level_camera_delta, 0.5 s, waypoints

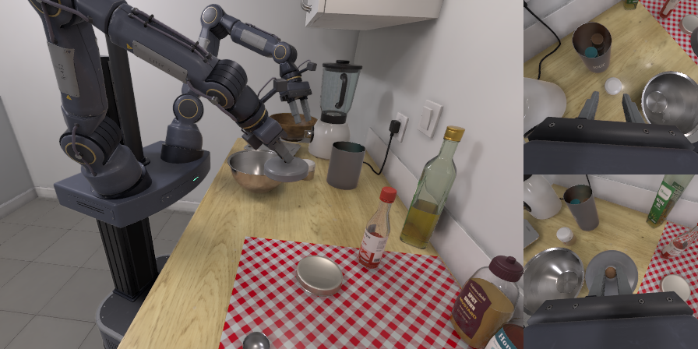R 67 243 599, 60 75 30, 44 0 -90, 19. L 152 230 904, 33 87 -36, -75 0 -67, 43. Camera 430, 2 44 90, 100 -5 0

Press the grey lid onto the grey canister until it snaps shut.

R584490593502508494481 L449493556499486499500
